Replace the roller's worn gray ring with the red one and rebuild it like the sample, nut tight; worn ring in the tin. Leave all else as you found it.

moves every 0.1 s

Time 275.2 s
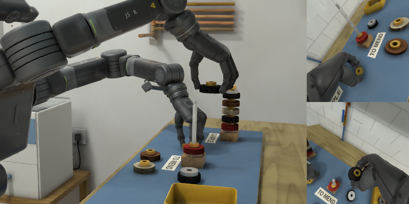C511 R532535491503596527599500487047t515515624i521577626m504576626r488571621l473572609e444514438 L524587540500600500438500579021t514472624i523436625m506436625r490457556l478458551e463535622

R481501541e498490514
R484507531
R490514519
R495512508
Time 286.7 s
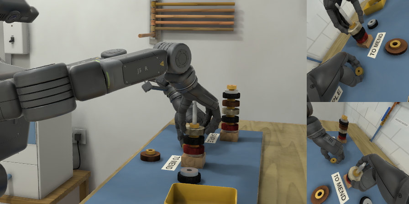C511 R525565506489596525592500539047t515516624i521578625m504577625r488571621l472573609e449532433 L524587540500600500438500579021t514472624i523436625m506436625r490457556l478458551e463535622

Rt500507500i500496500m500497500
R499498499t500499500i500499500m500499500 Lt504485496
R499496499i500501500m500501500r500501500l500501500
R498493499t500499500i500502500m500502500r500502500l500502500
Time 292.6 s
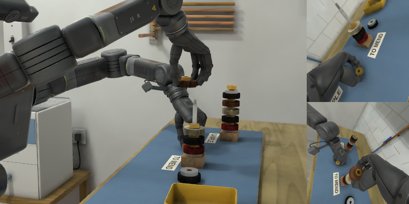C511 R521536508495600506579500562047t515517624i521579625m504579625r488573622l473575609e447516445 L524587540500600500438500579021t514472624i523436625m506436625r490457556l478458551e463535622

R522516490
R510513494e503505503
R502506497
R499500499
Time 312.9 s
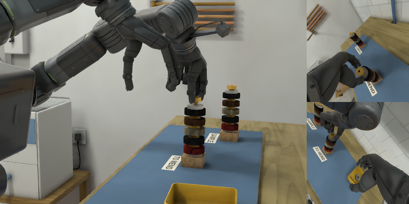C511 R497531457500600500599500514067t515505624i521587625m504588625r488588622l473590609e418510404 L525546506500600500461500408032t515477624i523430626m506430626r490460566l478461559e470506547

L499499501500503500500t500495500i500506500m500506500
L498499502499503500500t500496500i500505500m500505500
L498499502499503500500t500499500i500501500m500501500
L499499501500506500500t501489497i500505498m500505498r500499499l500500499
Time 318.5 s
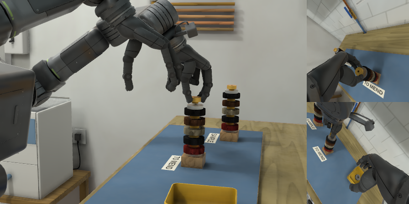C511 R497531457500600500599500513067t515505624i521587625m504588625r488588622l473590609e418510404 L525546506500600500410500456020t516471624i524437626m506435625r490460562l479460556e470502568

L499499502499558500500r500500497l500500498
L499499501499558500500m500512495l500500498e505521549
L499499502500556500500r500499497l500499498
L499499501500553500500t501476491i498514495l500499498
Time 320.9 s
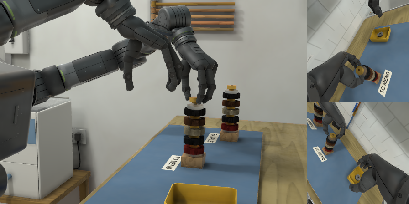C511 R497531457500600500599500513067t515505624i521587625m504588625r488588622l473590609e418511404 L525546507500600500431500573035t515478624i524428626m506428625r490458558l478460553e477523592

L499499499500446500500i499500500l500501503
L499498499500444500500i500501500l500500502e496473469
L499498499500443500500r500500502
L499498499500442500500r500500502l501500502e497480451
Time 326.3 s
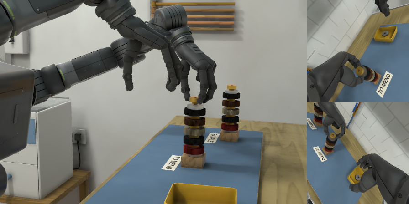C511 R497531457500600500599500513067t515505624i521587625m504588625r488588622l473590609e418510404 L525546507500600500424500565034t515477624i524429625m507428625r490459557l478458551e477522592

L499499499500446500500r500501505l500502504
L499498499500444500500r500500503l501502506e496473468
L499498499500443500500r500500502
L499498499500441500500r500500502l501501504e497480449
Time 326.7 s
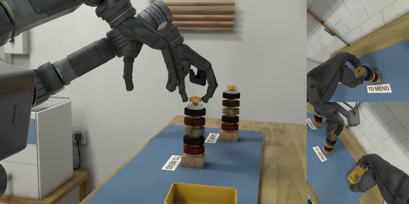C511 R497531457500600500599500513067t515505624i521587625m504588625r488588622l473590609e418510404 L525546507500600499401500486035t515478624i524428625m507429625r490459562l479461558e475512581

L499499499500440501500r500500502e494482442
L499499500500441501500r500500502e492487438
L499499500501442501500r500500502e489494436
L498499500501451500500e490501442
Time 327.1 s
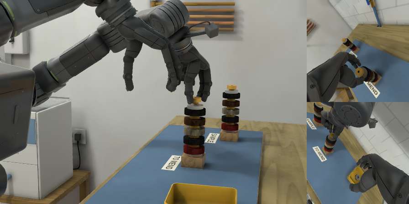C511 R497531457500600500599500513067t515505624i521587625m504588625r488588622l473590609e418510404 L526546506500600500447500415035t515478624i524428625m507429625r490459565l479461559e472506555

L497498500500473500500r500501501
L498498501500491500500
hold
hold
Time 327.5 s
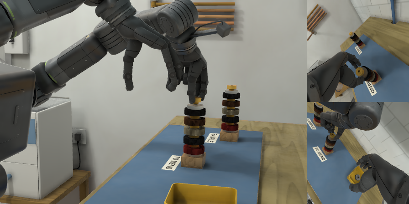C511 R497531457500600500599500514067t515505624i521587625m504588625r488588622l473590609e418511404 L525546506500600500461500408035t515478624i524428625m507429625r490460566l479461559e470507547

hold
L499500500
L499501501
hold
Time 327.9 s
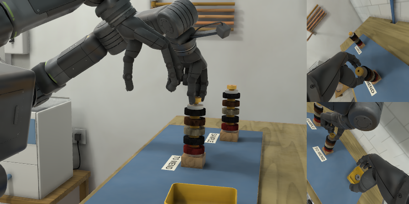C511 R497531457500600500599500513067t515505624i521587625m504588625r488588622l473590609e418511404 L525546506500600500460500408035t515478624i524428625m507429625r490460566l479461559e470507547

hold
L499499501
hold
Lt500499500i500501500m499501500
L499499501500501500500t500495500i500505500m499505500
Lm500505500
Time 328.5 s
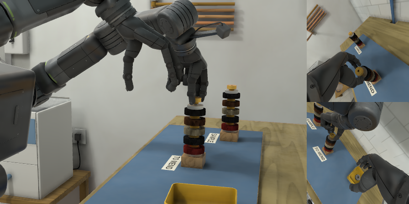C511 R497531457500600500599500513067t515505624i521587625m504588625r488588622l473590609e418511404 L525546506500600500460500408032t515477624i524430625m506430625r490460566l479461559e470507547

L499499502500502500500t500495500i500505500m500505500
L499499501500503500500t500496500i500505500m501500500
L499499501500503500500t500499500i499502500m500501500
L499499501500504500500t501491497i499504498m500505498r500500499l500500499
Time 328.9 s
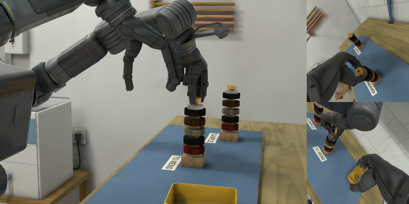C511 R497531457500600500599500513067t515505624i521587625m504588625r488588622l473590609e418511404 L525546506500600500457500410025t515473625i524434626m507433625r490460566l479461559e470507548

L499499501499514500500t501484495i498507497m499509497r500500497l501500497
L499498502499527500500t501482495i499508498e500489528
L499498502500541500500t501482495i499509498m500509497r500500497l501499497
L498498502500552500500r500500497l501500497
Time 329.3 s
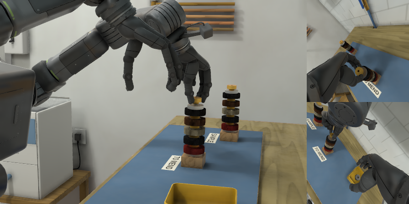C511 R497531457500600500599500514067t515505624i521587625m504588625r488588622l473590609e418510404 L526546506500600500426500433021t516471624i524435625m506434625r490460563l479461556e470503560

L498499502499556500500t500482494i499510497m500510496l500500498e502503557
L499499502499558500500t500480494i498511497m500511496r500500497l500500498
L499498501499558500500t501477492i498512496m499512495l500500498
L499499501499556500500t501475491i498513496m500514495r500499497l500499498e506525541
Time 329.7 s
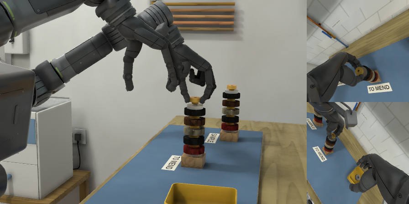C511 R497531457500600500599500513067t515505624i521587625m504588625r488588622l473590609e418511404 L525546506500600500401500514021t516471624i524435625m506435625r490460559l479461553e472508584

L499499501499554500500t501474490m500514494
L499498501500552500500l500499499
L500498500500552500500r499499499l500499499e515536504
Re500500500 L500498500499553500500e520543490
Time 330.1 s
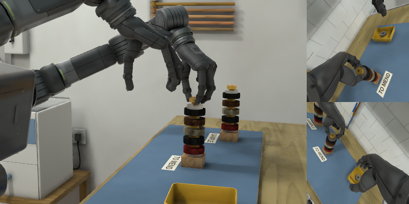C511 R497531457500600500599500513067t515505624i521587625m504588625r488588622l473590609e418510404 L525546506500600501441499581020t516471624i525436625m506435625r490459557l479459552e476521592

L500498501499553500500t500480493i498510497m499511496r500499499l500499499
L499499501500555500500t499483494i498509497m499510496r500499499
L498498500500552499500t500479493i497511497m500512496r500498499
L498499500500534500500t500476491i497512496m500513494
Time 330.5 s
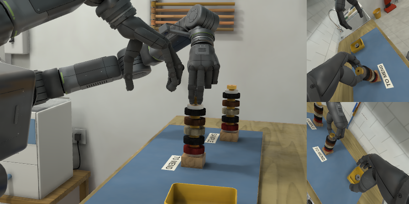C511 R497531457500600500599500513067t515505624i521587625m504588625r488588622l473590609e418510404 L526546507500600500516500599021t516471624i524435625m506435625r490458556l478458551e483531579

L498498500500512500500t501474490i498513496
L499498501t500482494i499509497m500510496
hold
hold
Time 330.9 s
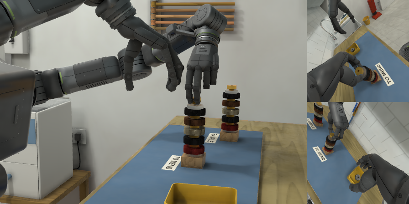C511 R497531457500600500599500514067t515505624i521587625m504588625r488588622l473590609e418510404 L526546507500600500526500596021t515471624i525435625m506435625r490457556l478458551e483530575

Lt499483494
hold
hold
L498497501
hold
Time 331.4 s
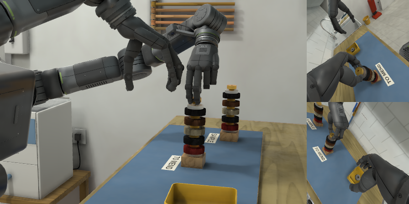C511 R497531457500600500599500513067t515505624i521587625m504588625r488588622l473590609e418510404 L526546507500600500526500596021t515471624i525436625m506435625r490457556l478458551e483530575

L499497501
hold
hold
L498497500500496499500t500486496i498506498m500507497
L498497500500491500500t500495499i499502499m500503499
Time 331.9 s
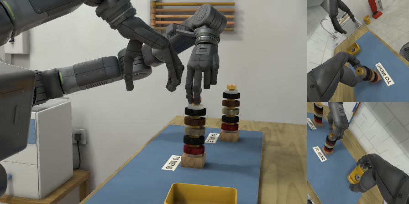C511 R497531457500600500599500514067t515505624i521587625m504588625r488588622l473590609e418510404 L526546507500600500524500597021t514471624i524436625m506435625r490457556l478458551e483530576

L498497501500480500500t500501500i500499500m500499500
L498497501500468500500t500501500m500499500
L498498501500457500500t501501500i500498500m500498500e492492531
L499499501500450500500t501502500i500498500m500498500
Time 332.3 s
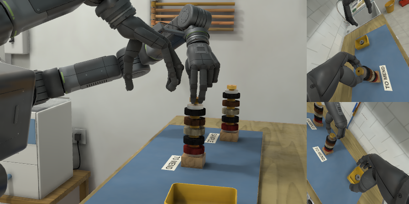C511 R497531457500600500599500514067t515505624i521587625m504588625r488588622l473590609e418510404 L525546507500600500480500598025t514474624i525434625m506433625r490457556l478458551e481529587

L499499500500448500500t501504500i500496500m500496500r500501501l500501501
L499499499499449500500i500496500r500501502e492479504
L499500499499448500500i499497500r500502506l501502505
L498499499500446500500r500501504l501501504
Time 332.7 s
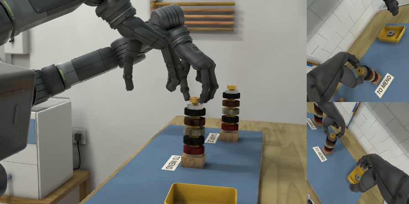C511 R497531457500600500599500513067t515505624i521587625m504588625r488588622l473590609e418510404 L525546507500600500417500555033t515477624i524429625m506429625r490459558l478460553e477521591

L498499499500443500500l501502504e496473468
L499498499500442500500r500502503l500500504
L499498499500441500500r500502503l500500504
L499499499500442501500r500501503l500500502e495483442
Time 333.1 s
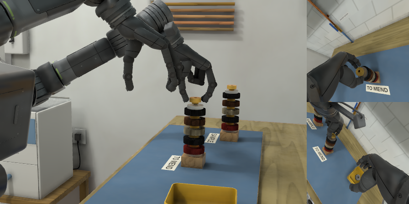C511 R497531457500600500599500513067t515505624i521587625m504588625r488588622l473590609e418510404 L526546507500600499404500473034t515477624i524429625m506429625r490461563l478461558e476511574

L499500500501441501500l501500501e489483437
L498499500501440501500r500499501e484487432
L498498500500452500500r500499501
L498497500500476499500r500499501e495503471
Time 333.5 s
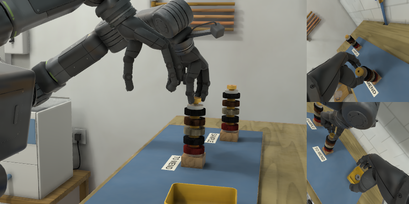C511 R497531457500600500599500513067t515505624i521587625m504588625r488588622l473590609e418510404 L526546506500600500455500411034t515477624i524429625m506429625r490460565l479461559e470506549

hold
Lr500500501
hold
L499499500
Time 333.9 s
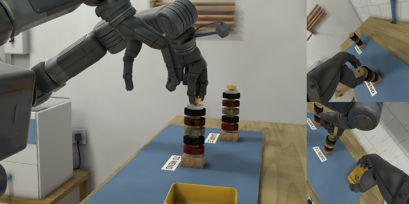C511 R497531457500600500599500514067t515505624i521587625m504588625r488588622l473590609e418510404 L525546506500600500461500408034t515477624i524429625m506429625r490460566l479461559e470506547

Lt500499500i500501500m500503500
Lt500496500i500504500m500505500
L499499502500502500500m500505500
Lt500496500i500504500m500505499
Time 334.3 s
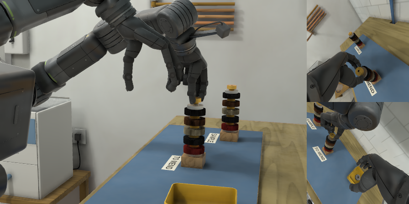C511 R497531457500600500599500513067t515505624i521587625m504588625r488588622l473590609e418510404 L525546506500600500459500409027t515474624i524432625m506433626r490460566l479461559e470506547

L499499501500502500500t500497500i500504500m500504499
L499499501500504500500t500502500i500504500m500501500
L499499501500506500500t500498500i500501500m500502500
L499499501499516500500t501486497i499504499m500506498r500500498l500500498
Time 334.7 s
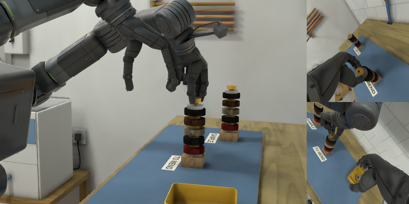C511 R497531457500600500599500513067t515505624i521587625m504588625r488588622l473590609e418510404 L525546506500600500454500411025t515475624i524435625m506435625r490460566l479461559e470506549

L499499501499530500500t502479494i499507498m500509496r500500497
L499499503500543500500t501481494m500509496l501500497e501491544
L499499502500553500500t500481494i499510497m500511496r500500497
L498499502499557500500t500479493i499511496m499513495r500500497l501500497e503505557
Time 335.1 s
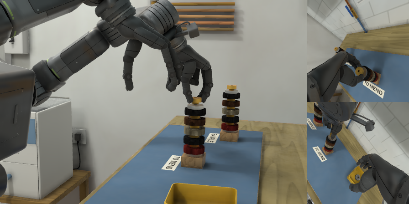C511 R497531457500600500599500514067t515505624i521587625m504588625r488588622l473590609e418510404 L525546506500600500412500453021t516471624i524435625m506435625r490460563l479461557e471503567

L499499502499559500500t500477492i498512496m499514495r500500497
L499499501500558500500t501474490i498513496m499515494r500500497l500500498e505521548
L499499501500557500500i498512496r500500497l500500498
L499499502499554500500l500500498
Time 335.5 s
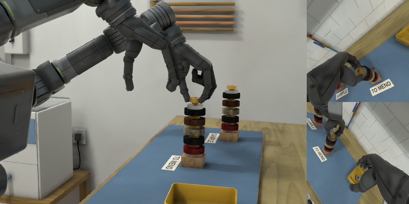C511 R497531457500600500599500513067t515505624i521587625m504588625r488588622l473590609e418510404 L525546506500600501407500538020t516471624i524436625m505436625r491460559l479461554e473511588

L500499502499552500500t500474490r499499498l500499498
L500498501499551500500e516537502
Re501501500 L500498500500552501500e520541486
L500499501500554501500t499477492i498511497m500513495r500499499l500499499
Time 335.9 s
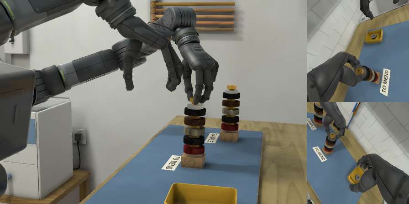C511 R497531457500600500599500513067t515505624i521587625m504588625r488588622l473590609e418510404 L525546507500600500461500592020t516471624i524436625m505436625r490460557l479460552e479526590

L500499500500555500500t500474490i498512496m500515493
L499499500500549500500r500498499l500499499
L498499500499528500500
Lt500474490m500515494
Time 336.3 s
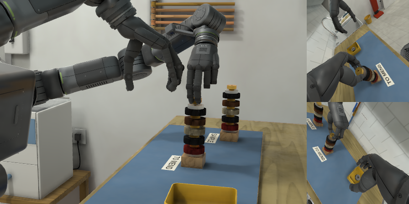C511 R497531457500600500599500514067t515505624i521587625m504588625r488588622l473590609e418510404 L526546507500600499525501597020t516471624i523436625m505436625r490458556l478459551e483531576

Lt499479493i499510497m501512495r500499499
L498499501501500500500t498482495i499508498m501511496
hold
Lt499482494
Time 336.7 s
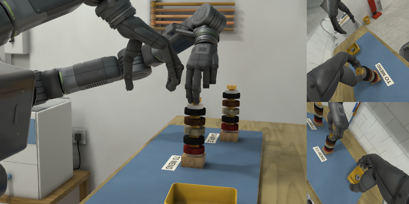C511 R497531457500600500599500513067t515505624i521587625m504588625r488588622l473590609e418510404 L525546507500600500526500596021t514472624i524436625m507435626r490457555l478458551e483530575

Li499507498
hold
hold
L499500501
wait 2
L499500501500496500500t500488497i499505499m499508497
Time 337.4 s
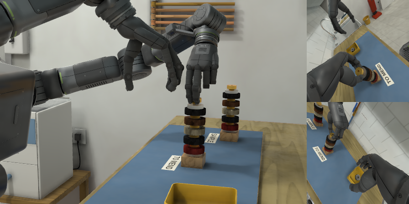C511 R497531457500600500599500513067t515505624i521587625m504588625r488588622l473590609e418510404 L525546507500600500525500597021t514472624i524436625m507435626r490457555l478458551e483530575

L499500501500491500500t500497500i500501500m500502500
L499500501500480500500t500501500i500499500m500499500
L499500501500468500500t501501500i500498500m500499500e494497530
L499499501500457500500t501501500i500497500m500498500
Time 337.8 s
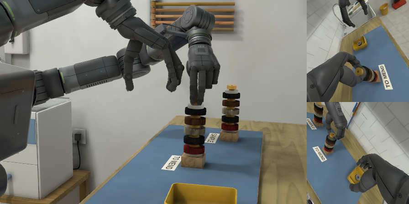C511 R497531457500600500599500514067t515505624i521587625m504588625r488588622l473590609e418510404 L526547507500600500489500599025t513474624i524435625m507433626r490457555l478458551e482530584

L498498500500451500500t501502500i500497500m500498500
L498498499500448500500t501505500i500495500m500495500r500501502l500501501
L498498499500448500500t501504500i500495500m500496499r500502506l500502505e490477506
L499498499499447500500t501502500r500501504l500501504
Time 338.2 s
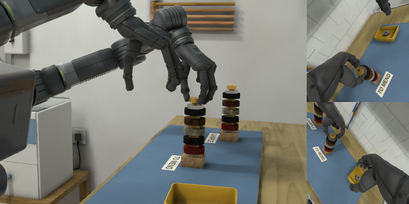C511 R497531457500600500599500513067t515505624i521587625m504588625r488588622l473590609e418510404 L525547507500600501422499563034t515478624i524429625m507429625r490459559l478460554e477523592

L499499499499446500500r500503504l501502504
L499499499500444500500r500501505l501501504
L499498499500442500500l501500504e497475457
L499498499500441500500r500499503
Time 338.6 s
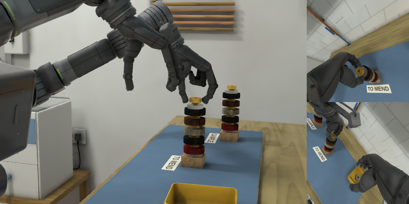C511 R497531457500600500599500513067t515505624i521587625m504588625r488588622l473590609e418510404 L526546507500600499401500484035t515478624i524428625m507428625r490460565l479461558e476513580

L499499499501441500500r500500502e495484442
L499500499501440501500l500500501e490485436
L498499500500441501500e486488434
L498498500500452500500e488497444
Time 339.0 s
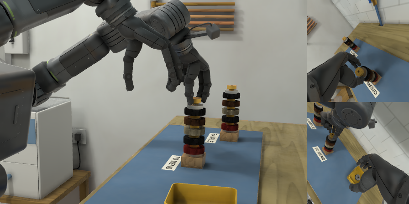C511 R497531457500600500599500514067t515505624i521587625m504588625r488588622l473590609e418510404 L526547506500600500450500414035t515478624i524428625m507428625r490460566l479461560e472506554

L498497500500476499500
L498499501500494500500
hold
hold
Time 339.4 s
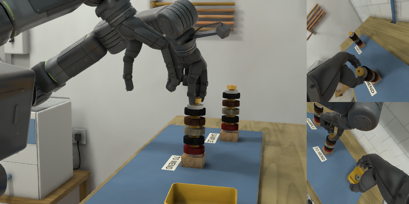C511 R497531457500600500599500514067t515505624i521587625m504588625r488588622l473590609e418510404 L525546506500600500461500408035t515478624i524428625m507428625r490460566l479461560e470507548

L499499501500501500500t500495500i500505500m500505500
L499499501500502500500
L499499501500503500500t500495500i500505500m500505500
L499499501500503500500t500496500i500505500m500505500
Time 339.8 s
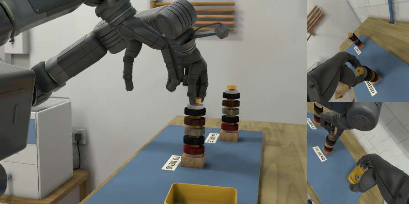C511 R497531457500600500599500513067t515505624i521587625m504588625r488588622l473590609e418510404 L525546506500600500458500409025t515474625i524433625m507433625r490460566l479461560e470506548

L499499502500503500500t500499500i499500500m499500500
L499499502500506500500t501490498i499504499m499504499r500499499l500500499
L499499501500518500500t501481494i499508498m499507497r500500497l500500497
L500499501500531500500t502475491i499512496m500511495l501500497
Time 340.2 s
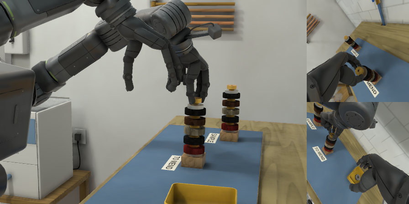C511 R497531457500600500599500513067t515505624i521587625m504588625r488588622l473590609e418510404 L525547506500600501441500419021t516471624i524434625m506435625r490460564l479461558e470505552

L499499502499544500500i498513496r500500497e500491545
L499499502499554500500t501476491i498515495m500512495r500500497l501499498
L499498502499558500500t501474490m500512495l500500498e502505558
L499498502499558500500i498515495r500500497l500500498
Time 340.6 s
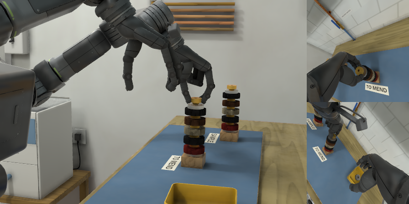C511 R497531457500600500599500514067t515505624i521587625m504588625r488588622l473590609e418510404 L525547506499600500401500488020t516470624i524434625m506435624r491460561l479460555e471504574

L499499501500558500500r500500497l500500498
L499498501500555500500l500499498e506526538
L499498501499553500500r499499498l500499498
L499498501499552500500
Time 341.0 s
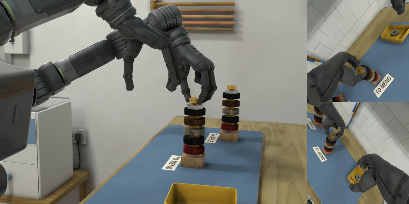C511 R497531457500600500599500513067t515505624i521587625m504588625r488588622l473590609e418510404 L525547507500600500424500565020t515470624i524434625m507435624r490460558l479459553e474514591

L500498500499552500500e518540500
L500498500500553500500r500499499l500499499e520543485
L500498501500554500500
L499498501500555500500
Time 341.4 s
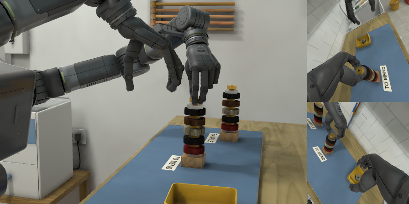C511 R497531457500600499599500513067t515505624i521587625m504588625r488588622l473590609e418510404 L526547507499600500493500600020t515470624i524434625m507435624r490459557l478458552e481530587

L498498500500547500500r500499499
L498498500499527500500
L498498500
hold
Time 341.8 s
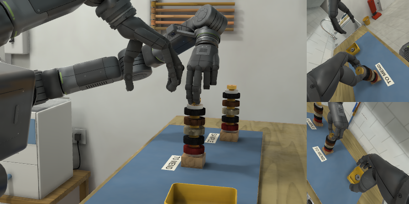C511 R497531457500600500599500514067t515505624i521587625m504588625r488588622l473590609e418510404 L526547507499600499527501596020t515470624i524434625m507435624r490458556l478458551e483531575

hold
hold
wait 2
L499497500
hold
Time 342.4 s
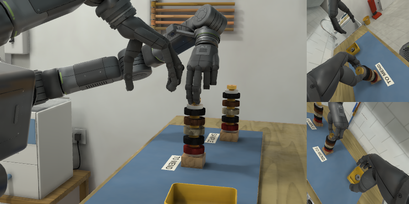C511 R497531457500600500599500513067t515505624i521587625m504588625r488588622l473590609e418510404 L526547507499600500526501596020t515470624i524434625m507435624r490458556l478458551e483531575

hold
L498497500500496499500t502478492i498513496m499511496r500499499
L498497500500491499500t501491498i499505499m500505499
L498497501500480500500t500501500i500499500m500500499r500501500
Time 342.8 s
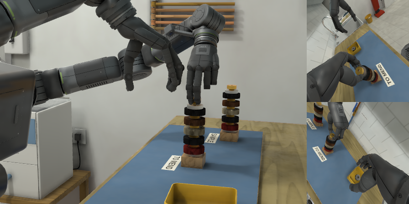C511 R497531457500600500599500514067t515505624i521587625m504588625r488588622l473590609e418510404 L526547507500600500520500598021t515471624i524434625m506435625r490457556l478458551e483531577

L498498501500468500500t500501500i500499500m500499500r500501500e495496528
L498498501500458500500t500501500i500498500m500498500
L498498501500451500500t501501500i500498500m500498500
L499499500500448500500t501504500i500496500m500496500r500500501
